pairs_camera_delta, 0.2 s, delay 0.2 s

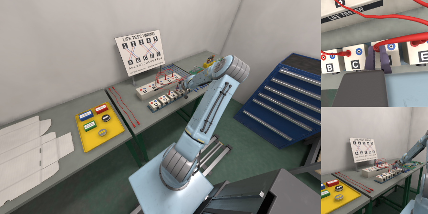R 144 -163 914, -43 4 90, 80 -44 41, 11. Base. Camera 1498, 0 -67 -74

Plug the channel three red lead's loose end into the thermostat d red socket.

position x=+0 y=+7 z=+7 grip=-11 | base forward=+0 left=+0 turn_left=+0.0
